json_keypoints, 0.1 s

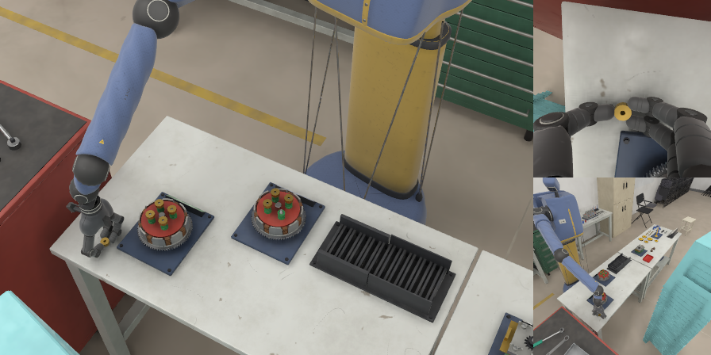R 1002 -240 4, 0 0 -100, -97 -23 0, 17, tips 0 -22 159, 15 17 160, -15 17 161. Base. Camera 1534 888 1749, -46 -41 -79, -65 76 -3
{"arm": {"points": [1002.2, -240.0, 123.9, 1020.2, -235.7, 3.9, 984.5, -244.2, 3.8], "thumb": [0.0, -22.2, 159.0], "index": [15.2, 17.2, 160.3], "middle": [-15.2, 17.0, 160.8]}, "base": [0.0, 0.0, 0.000]}

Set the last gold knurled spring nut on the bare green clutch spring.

{"arm": {"points": [1002.1, -240.1, 123.4, 1012.6, -237.6, 3.4, 992.0, -242.5, 3.4], "thumb": [0.0, -17.2, 156.0], "index": [15.2, 14.2, 158.3], "middle": [-15.2, 13.0, 157.8]}, "base": [0.0, 0.1, 0.000]}
